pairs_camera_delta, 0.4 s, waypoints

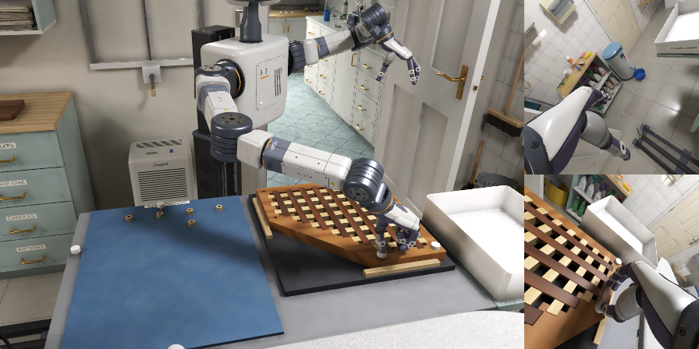R 305 166 1012, 0 88 48, 98 -10 19, 32, tips 15 22 124, 24 70 125, 7 69 125, -10 40 66, -21 39 59. L 462 -327 1489, 0 88 47, -95 -15 27, 96, tips 15 12 123, 21 -106 124, 4 -106 125, -13 -107 122, -28 -104 102. Base. Camera 700, 1 -88 -48

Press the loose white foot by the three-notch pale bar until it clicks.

R: position x=+1 y=+12 z=+7 rotation rx=+0.0 ry=+0.1 rz=+0.1 grip=-1 thumb thumb_x=+0 thumb_y=+1 thumb_z=+0 ring ring_x=+0 ring_y=+0 ring_z=-1 little little_x=+0 little_y=+0 little_z=+0 | L: position x=+1 y=+1 z=-1 rotation rx=+0.0 ry=+0.1 rz=-0.1 | base forward=+0 left=+0 turn_left=+0.0
